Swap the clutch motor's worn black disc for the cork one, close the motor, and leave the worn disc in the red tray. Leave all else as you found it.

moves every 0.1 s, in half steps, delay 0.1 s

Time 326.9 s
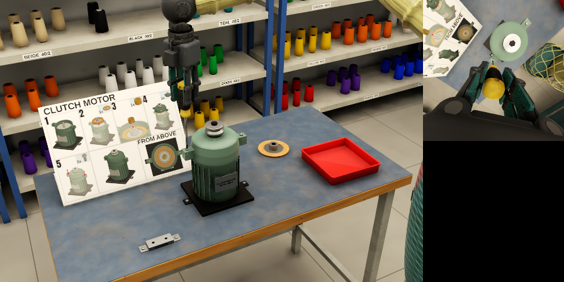C531 R479635530500600500577500436031e595562555

R497508501501456498500
R497508501500412500500
R497506503498394499500
R497506503500392500500
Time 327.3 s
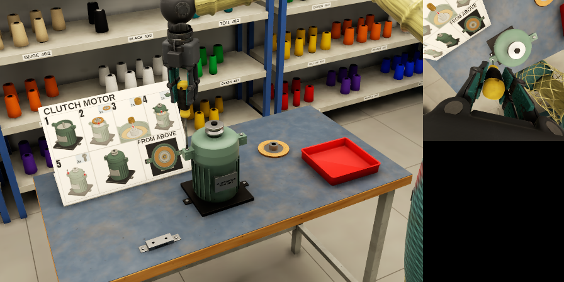C531 R478635531500600500600500493031e594567558

R496506500500392500500
R496506498500394500500
R496506498500396500500e495536515
R496504498497398501500
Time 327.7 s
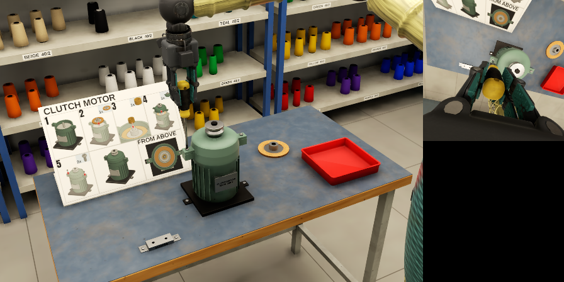C531 R478635530500600500582499558031e593573560

R496504498497398501500
R495504496497396501500
R496504494500396500500
R498504495499398502500
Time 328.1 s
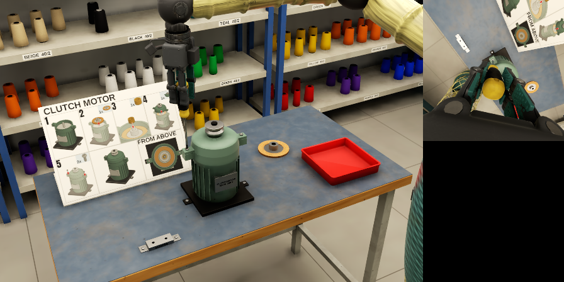C531 R477635530501600501519499598031e592578562

R499504497497424501500
R498504499497464501500
hold
R499504497
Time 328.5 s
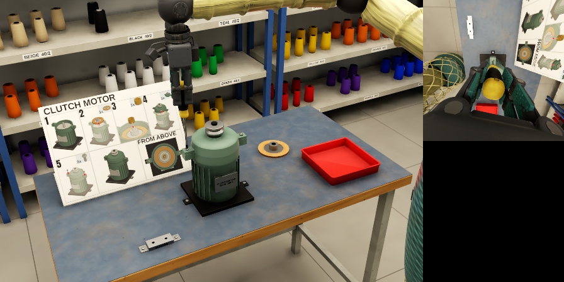C531 R477635530500600500484500599031e592581562

hold
R501504498498474499500
R500504496498432499500e495526506
R500504496498406499500
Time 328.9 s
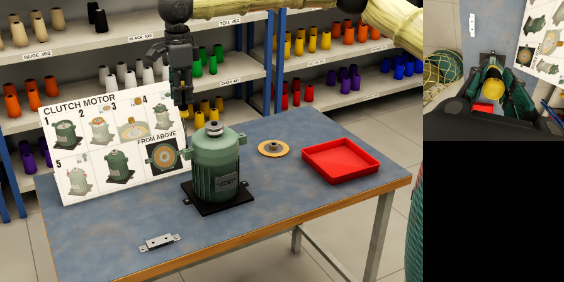C531 R477635529500600501453499588031e591582563

R502504496498398499500
R503504497498396499500
R504504495498396499500
R503504497498398499500
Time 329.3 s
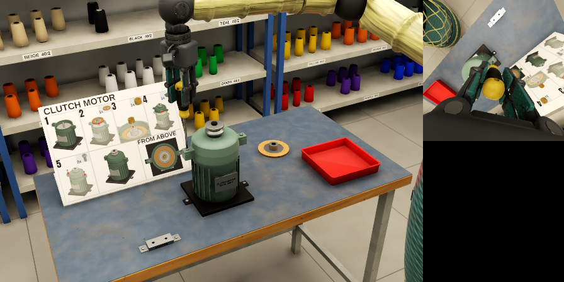C531 R477635529500600500408499540031e591586564

R503504497498398499500
R503504497498396499500
R503504497499396497500e496526505
R503504497499396497500
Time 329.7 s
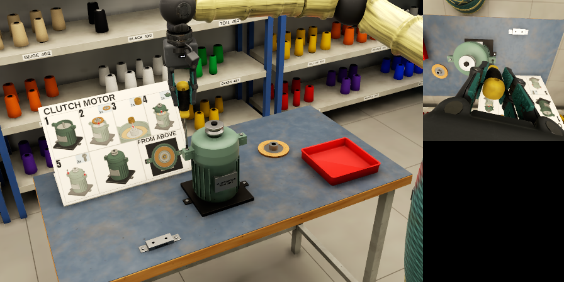C531 R478635529500600500406500465031e591590565

R504504500498398499500
R504504500498404499500
R503504499500440500500
R499504497500478500500
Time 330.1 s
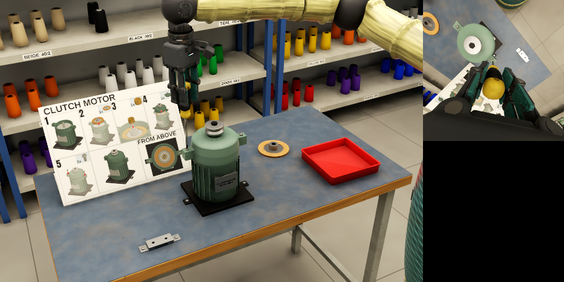C531 R479635529500600500445500416031e591593566

hold
hold
R500492500
R498484499498506499500
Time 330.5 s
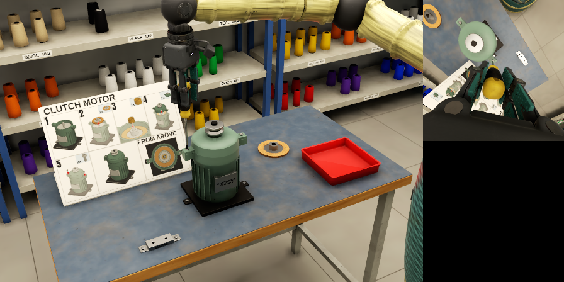C531 R479634529500600500447500415031e591593566

R497484497500542500500
R495494496500580500500e498488495
R496498498500598500500
R496498500500602500500
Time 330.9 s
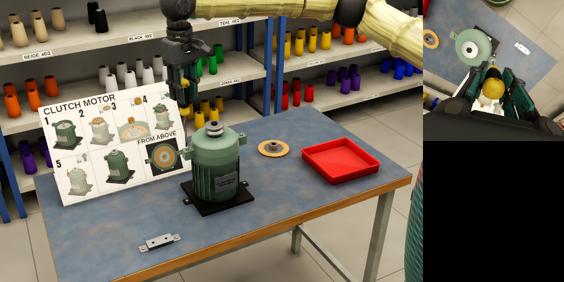C531 R478633529500600500413500451031e591590565

R496498498500602500500
R496500498500602500500e497490497
R497498501500602500500
R497500503500604500500
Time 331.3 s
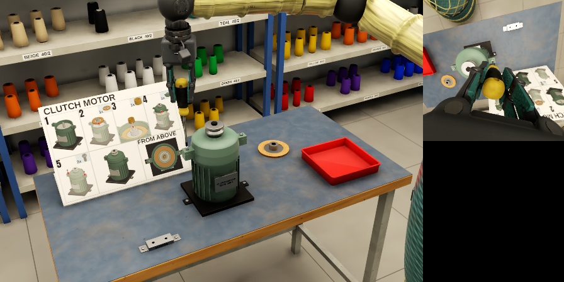C531 R477633529500600500403500525031e591587564

R497498501500606500500
R497498501500606500500
R498500504500606500500
R500498504502606501500e502482495
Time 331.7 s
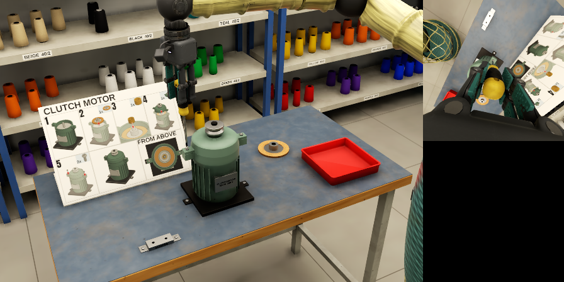C531 R477633529500600499450500587031e591582563

R502498505500606500500
R501498503500606500500
R500498504500606500500
R503500503500608500500
